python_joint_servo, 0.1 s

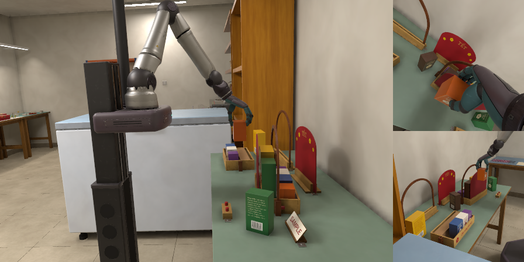R joints -60 33 -31 122 -107 5 142, 455 208 320, -1 0 -100, 100 3 -1, 54, tips 14 11 124, 21 80 125, 4 80 125, -13 80 122, -28 77 109. Torso joints 893. Base. Camera 375 -1128 523, -9 98 -17, 100 8 -5
arm.servo_j([-1.053, 0.573, -0.537, 2.130, -1.860, 0.088, 2.474])
arm.gripper.move(0.054)
arm.move_thumb(0.014, 0.011, 0.124)
arm.move_index(0.021, 0.080, 0.125)
arm.move_middle(0.004, 0.080, 0.125)
arm.move_ring(-0.013, 0.080, 0.122)
arm.move_little(-0.028, 0.077, 0.109)
torso.move(0.893)
base.move(0.000, 0.000, 0.000)

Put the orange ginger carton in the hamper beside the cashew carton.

arm.servo_j([-0.869, 0.678, -0.249, 2.084, -2.037, 0.258, 2.671])
arm.gripper.move(0.038)
arm.move_thumb(0.014, 0.020, 0.123)
arm.move_index(0.021, 0.075, 0.125)
arm.move_middle(0.004, 0.078, 0.125)
arm.move_ring(-0.013, 0.079, 0.122)
